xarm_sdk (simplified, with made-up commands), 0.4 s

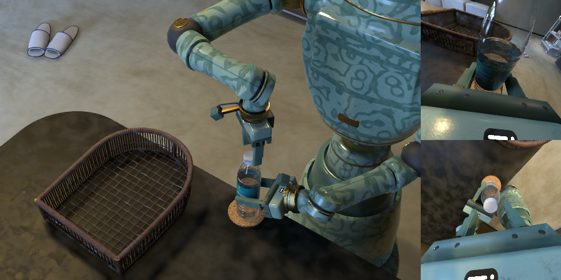R 437 -119 996, 0 0 -100, -60 -80 0, 60. L 441 -127 841, 13 -94 -31, -99 -13 0, 59. Camera 1366 423 2164, -56 -40 -73, -58 82 -1
right.set_servo_cartesian([437.1, -119.5, 995.6, 179.9, 0.2, -36.8])
right.set_gripper_position(463)
left.set_servo_cartesian([440.5, -126.8, 841.3, -179.6, -71.8, -82.8])
left.set_gripper_position(458)

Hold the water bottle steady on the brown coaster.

right.set_servo_cartesian([436.9, -120.1, 996.1, 179.9, 0.2, -53.9])
left.set_servo_cartesian([440.9, -126.9, 839.8, -179.5, -71.8, -82.9])
left.set_gripper_position(419)
